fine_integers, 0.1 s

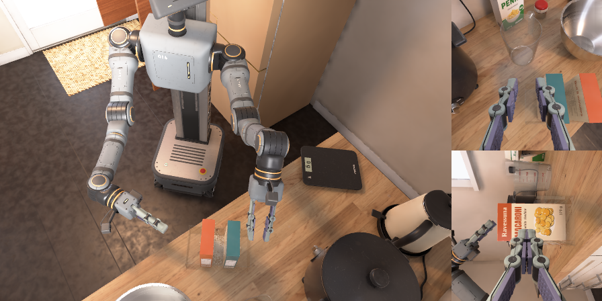R 744 116 113, 35 94 -6, -2 -6 -100, 0. L 748 385 238, 70 5 -71, 11 -99 4, 26. Camera 988 291 988, -52 -3 -85, -16 98 6
74406,11608,11299,-16145,2864,-2744,0,74805,38519,23810,-28941,-1867,-11933,2650

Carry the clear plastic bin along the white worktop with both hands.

74420,11543,9009,-16146,2871,-2749,0,74861,38505,21586,-28931,-1860,-11940,2650
